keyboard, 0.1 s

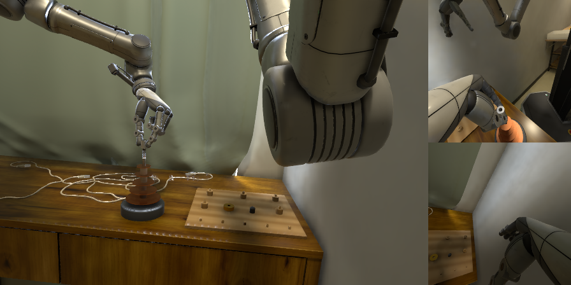R 181 -47 567, 0 100 0, 69 0 73, 104, tips 9 -10 133, 25 112 135, 7 113 135, -11 113 131. L -167 130 659, -16 93 -34, -89 1 45, 4, tips 16 -37 134, 17 -65 135, 7 -49 67, -11 -46 60. Camera 323, 1 18 98, 100 -7 0

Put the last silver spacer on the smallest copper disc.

L> x4
